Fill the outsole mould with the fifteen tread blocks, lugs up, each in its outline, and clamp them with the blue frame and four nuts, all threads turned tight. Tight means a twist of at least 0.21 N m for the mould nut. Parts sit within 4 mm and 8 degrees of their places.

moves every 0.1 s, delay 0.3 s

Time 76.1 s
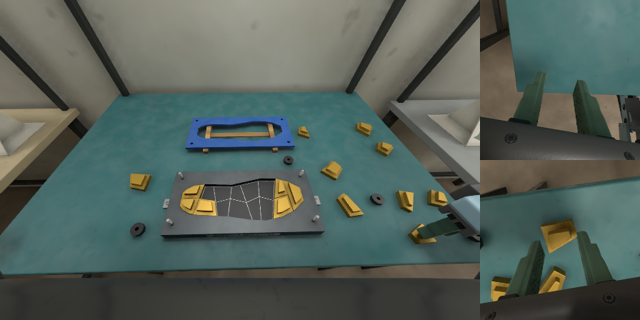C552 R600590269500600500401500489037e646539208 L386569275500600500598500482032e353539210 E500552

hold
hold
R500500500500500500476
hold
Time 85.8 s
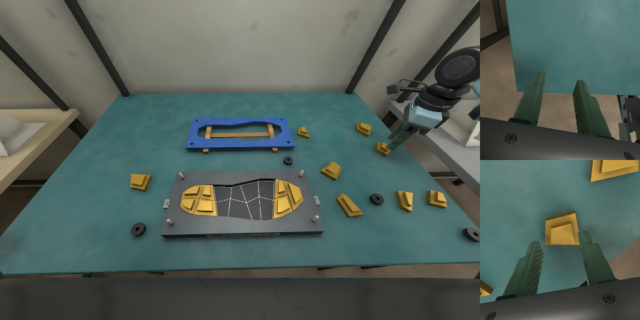C552 R616590333500600500559500581040e633541258 L386570275500600500598500482032e353539210 E500552

R500505500
hold
hold
R500500500500500500477
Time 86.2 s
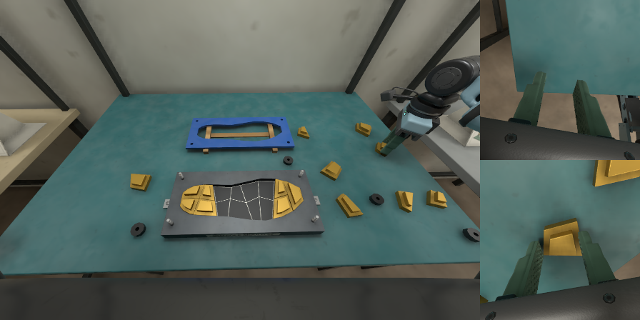C552 R616595334500600500559500581040e633543259 L386570275500600500598500482032e353539210 E500552

hold
hold
hold
hold
hold
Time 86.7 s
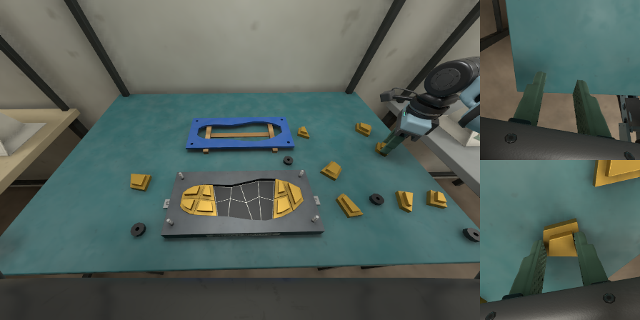C552 R616595334500600500559500581029e633543259 L386570275500600500598500482032e353539210 E500552

R499494500500499500500
R495486499499497500500
R484471495500491500500
R470462491500484500500
R455467486500476500500e497487504
R443479482499469500500e494490508
